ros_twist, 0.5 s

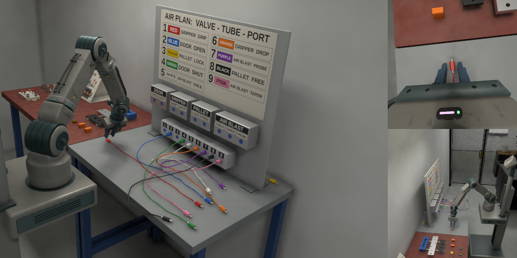R 512 318 894, 3 50 -87, 100 -6 0, 26. Base. Camera -425 -1118 1686, 67 62 -40, 70 -71 8

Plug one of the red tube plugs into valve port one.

twist: {linear: {x: 0.001, y: -0.002, z: -0.048}, angular: {x: 0.00, y: 0.00, z: 0.00}}
gripper: {position: 0.026}
cmd_vel: {linear: {x: 0.000, y: 0.000}, angular: {z: 0.000}}
